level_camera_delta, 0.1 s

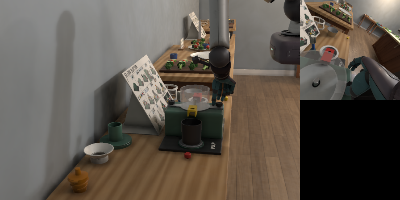R 265 456 1403, -12 99 7, 50 0 86, 56, tips 18 11 125, 24 82 125, 6 82 125, -10 40 66, -21 39 60. Base. Camera 603, -1 30 95, 100 3 0

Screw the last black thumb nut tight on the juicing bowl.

R500501475500500500497t499502500i500501500r500500500l500500500 B500500500
